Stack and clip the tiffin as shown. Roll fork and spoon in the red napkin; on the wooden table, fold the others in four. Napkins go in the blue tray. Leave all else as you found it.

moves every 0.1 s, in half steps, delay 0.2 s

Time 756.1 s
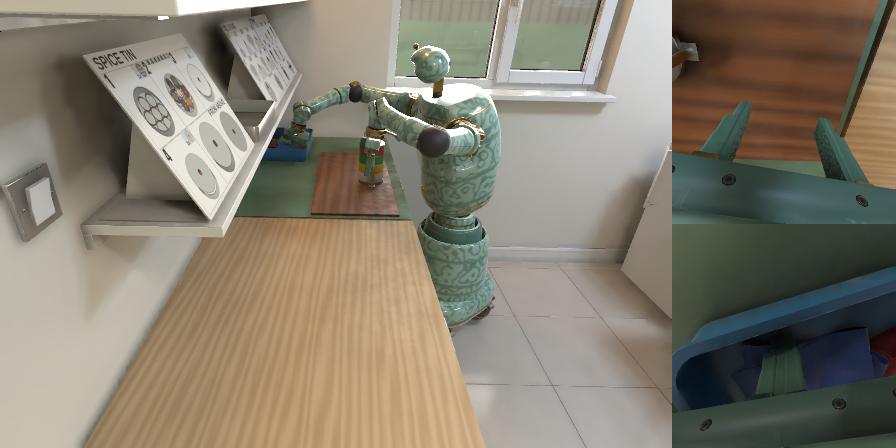C528 R449672728475597500403475505000e522602767 L529643610487599497483495402064e570594548

R514500503
R510500503
hold
hold
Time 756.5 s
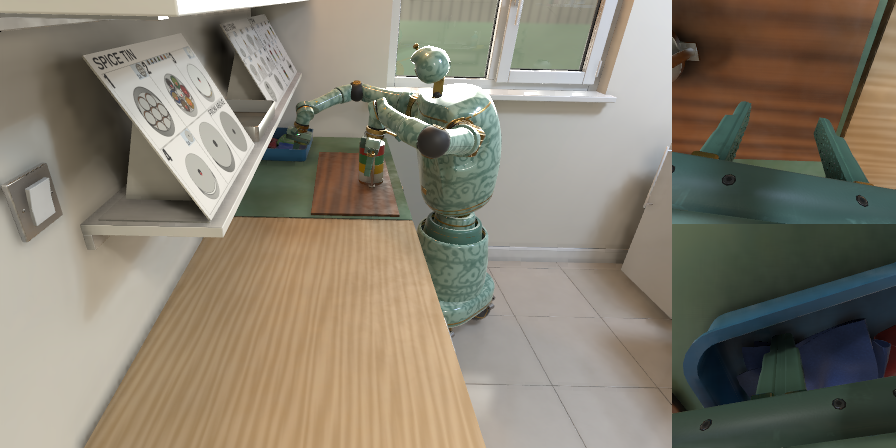C528 R452672729475597500403475505000e524601769 L529643610487599497483495402064e570594548

R502500499
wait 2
R503500501502500499500
R507500501
R509500501
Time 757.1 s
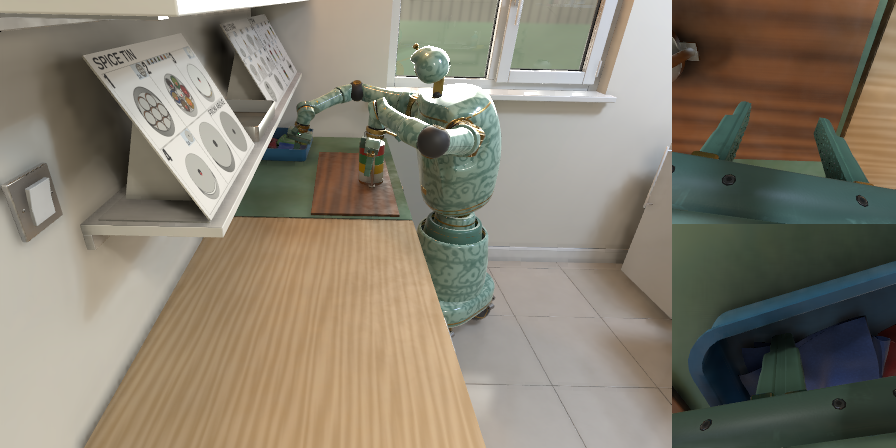C528 R452672729476597501403476505000e524601769 L529643610487599497483495402064e570594548

R510500503
R512502504
R512500504
R512500504
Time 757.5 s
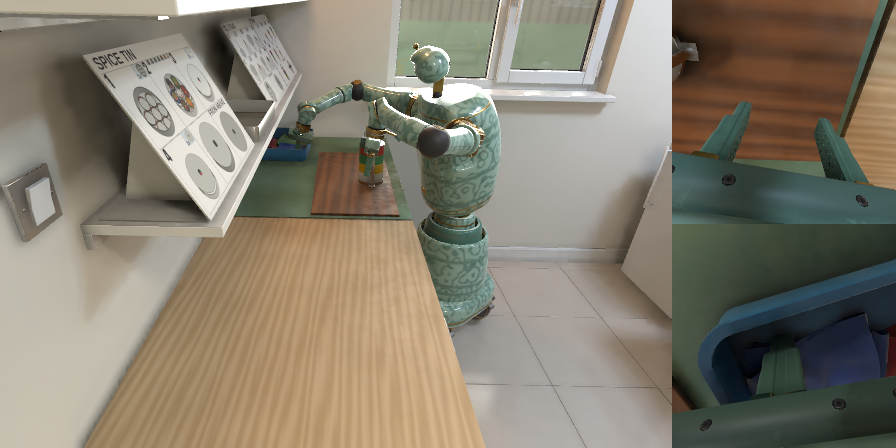C528 R455672730476597501403476505000e525601771 L529643610487599497483495402064e570594548

R512500504
R510500503
R507502501
hold
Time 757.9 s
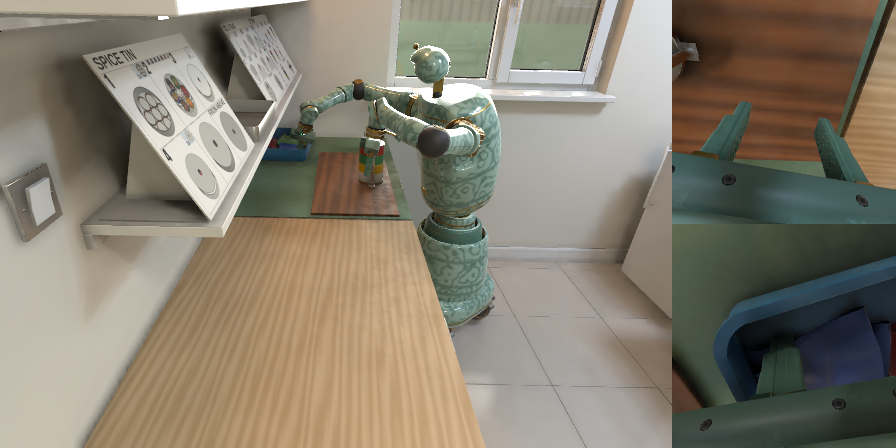C528 R457672730476597501403476505000e526600772 L529643610487599497483495402064e570594548

R503500501
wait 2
R500496500
R501494502501502502500
R500488500502502504500
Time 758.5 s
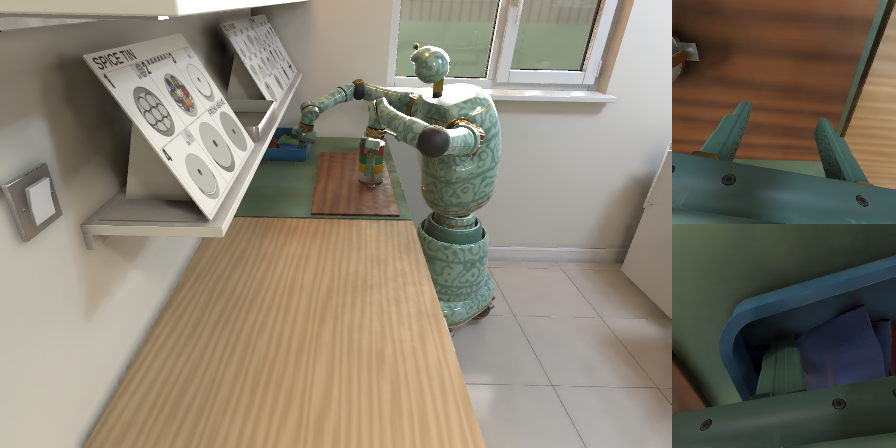C528 R457672730476597501403476505000e526600773 L529643610487599497483495402064e570594548

R500482500500500504500
R500476500500500506500
R498472501502500510510
R494468500502500514506
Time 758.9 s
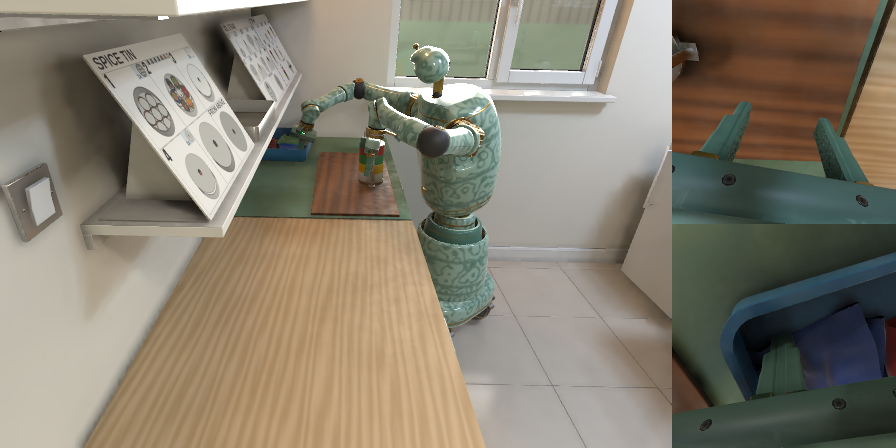C528 R457669730474596501404473505000e527599774 L529643610487599497483495402064e570594548

R493468499500500517500
R491466499501500519500
R487464501503500523507
R485464500501500523500
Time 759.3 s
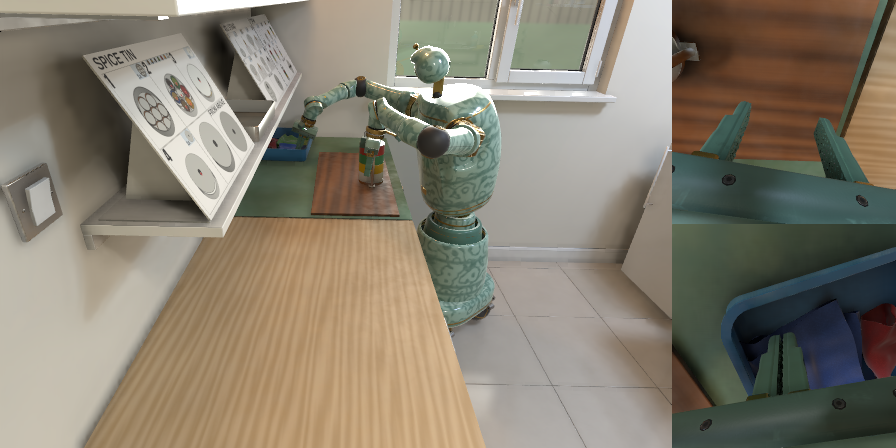C528 R455663730463593502407463505002e529597776 L529643610487599497483495402064e570594548

R485462500501500523505
R487462499502500521500
R487462499502500521503
R487464501500500517500
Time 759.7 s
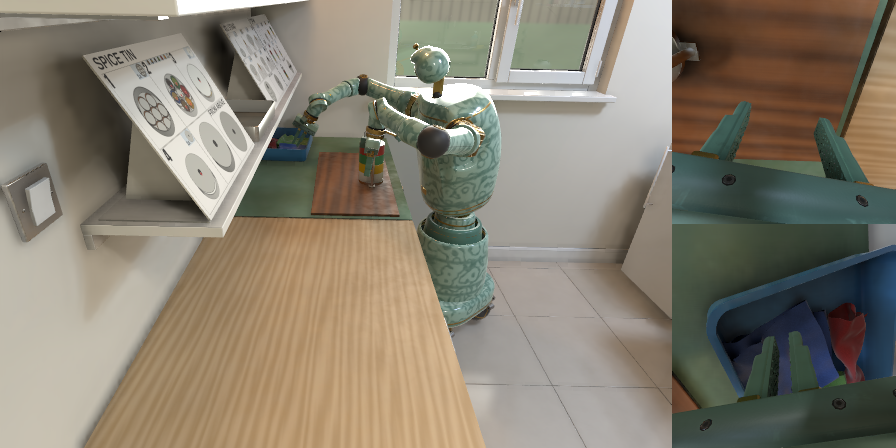C528 R452655730448586503415448505012e531595779 L529643610487599497483495402064e570594548

R489470500501500513500
R491478499502500510500
R495486498500500506500
hold
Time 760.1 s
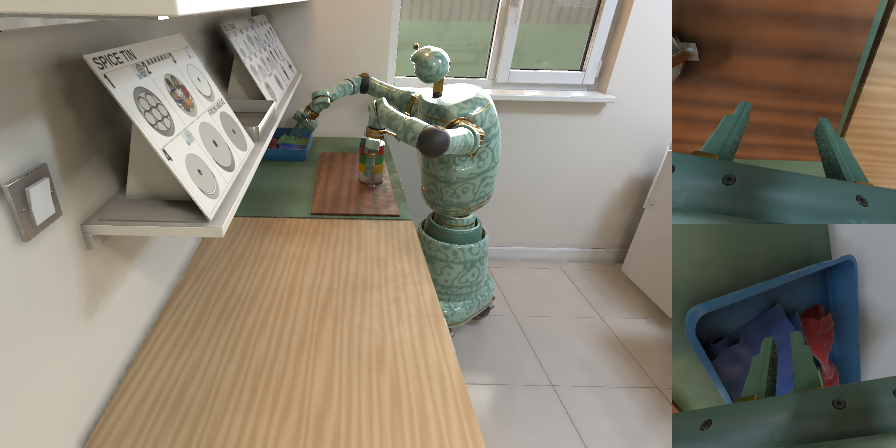C528 R449649730439579504421439504015e532594780 L529643610487599497483495402064e570594548

R501496502
hold
hold
R507492497501500502504
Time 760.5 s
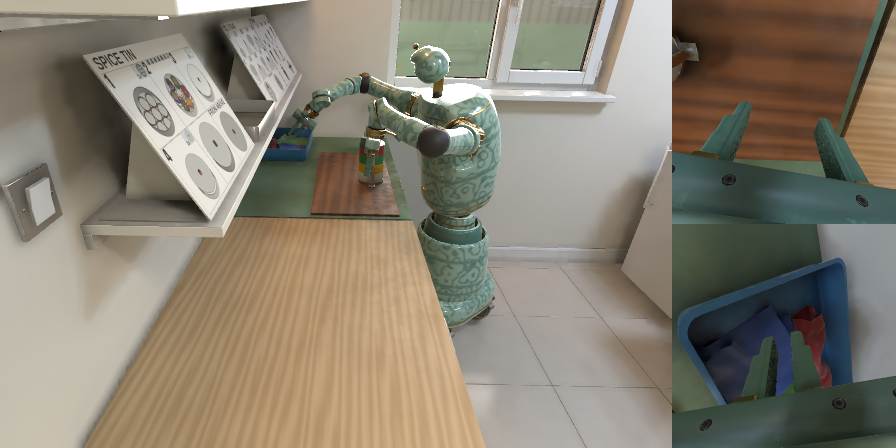C528 R449647730438578503422438504015e533594780 L529643610487599497483495402064e570594548

R515482494501500502512
R524468490501500502500
R531458485501500502510
R538448478
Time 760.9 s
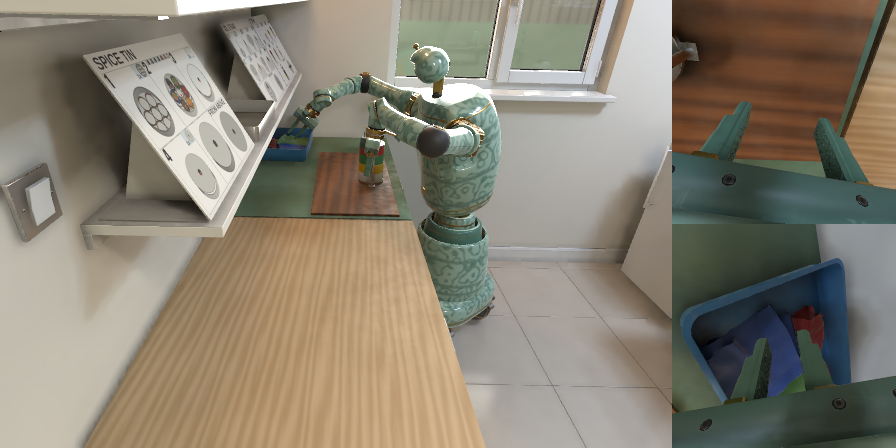C528 R452644729437577504423437504027e534593781 L529643610487599497483495402064e570594548

R543442474503500497509
R545440467503500490500
R545440462502502484508
R544442460505500481500e496446465
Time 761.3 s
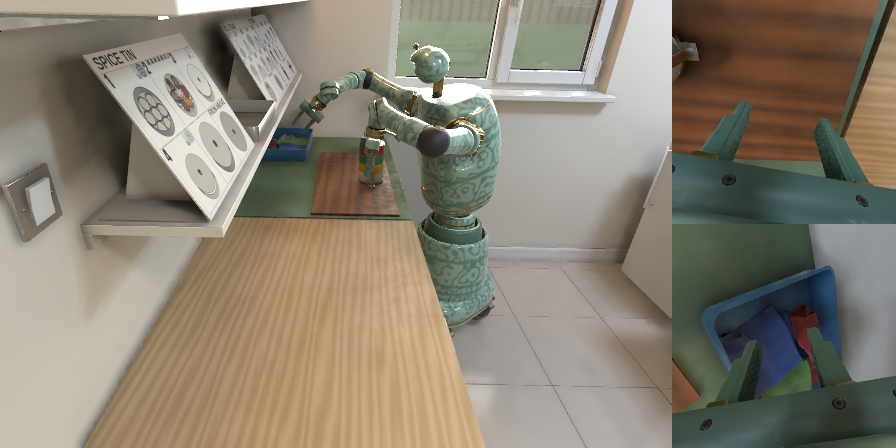C528 R460632723438579505422438503046e536586780 L529643610487599497483495402064e570594548

R542444459507498480508e498446462
R538446461509494479500e495450457
R534450460511490478509e496452452
R528452463513488478500
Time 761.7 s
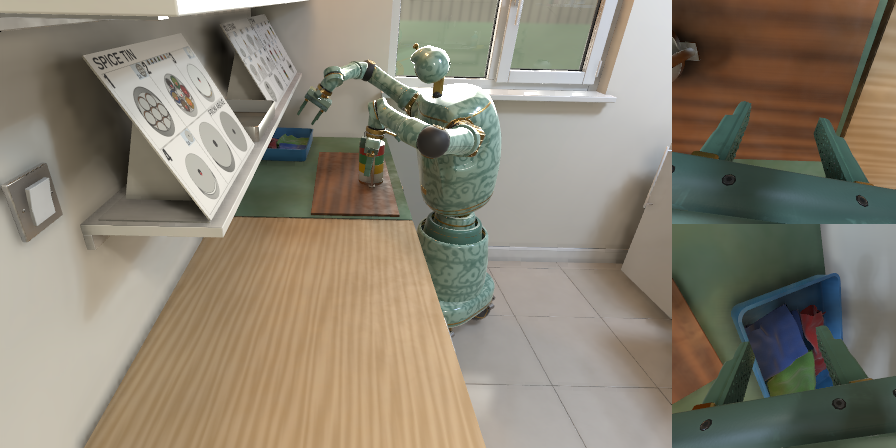C528 R468622716448585508415448500062e535575772 L529643610487599497483495402064e570594548

R524454464514486477507
R521458468513486479500
R519466473510488483500
R514476481508490488500
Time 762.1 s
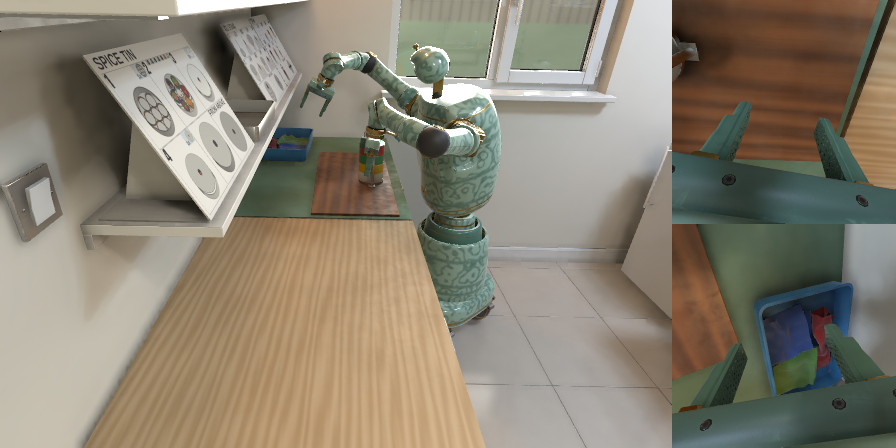C528 R474611708463592513408464486078e534566761 L529643610487599497483495402064e570594548

R510484487505494491500
hold
R502496499502500499503
hold
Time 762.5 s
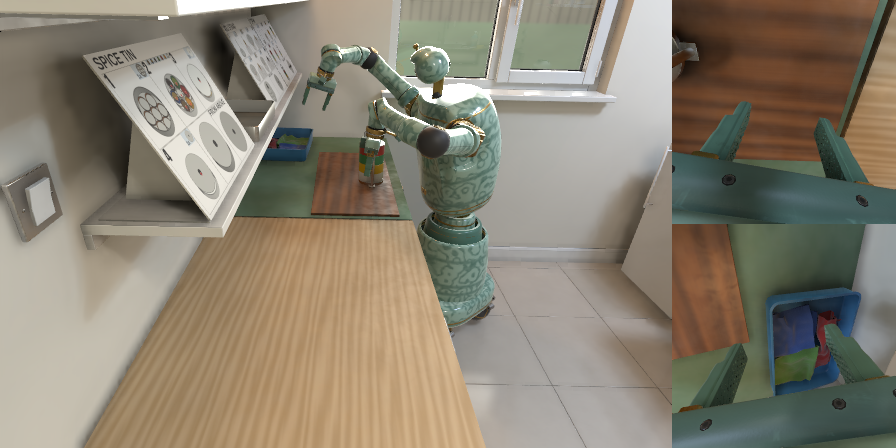C528 R476608705469594515406472480078e534563756 L529643610487599497483495402064e570594548

hold
hold
hold
hold
